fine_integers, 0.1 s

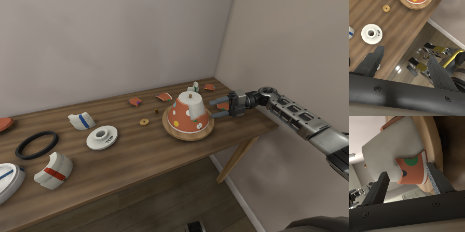R 478 -247 92, 13 94 -31, -3 -31 -95, 68. L 255 222 405, 31 -44 -85, -82 -57 0, 79. Base. Head -10 44. Camera 120 -14 433, 71 -13 -69, -17 -98 0
47752,-24742,9191,-18807,1132,-1003,6765,25484,22181,40520,24784,-12888,7165,7933,0,0,0,-1749,7681

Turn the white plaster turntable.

44849,-24053,8712,-18974,1492,-1120,6837,25519,22134,40536,24792,-12893,7163,7933,0,-3,0,-1749,7669
